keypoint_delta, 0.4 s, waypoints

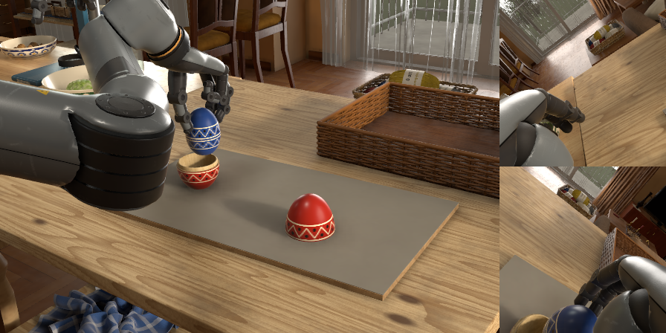R -97 355 995, 3 100 3, 66 -4 75, 42, tips 17 18 123, 26 77 125, 6 76 124, -14 43 56. L -322 192 1106, 0 100 0, -45 0 -89, 96, tips 17 13 122, 29 -106 123, 6 -107 125, -18 -107 121. Base. Camera 490, -2 41 91, 100 5 0

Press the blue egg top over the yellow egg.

R487506507507498510488500489t502518497i499490499m500492499r500500500 L501500499 B500500500
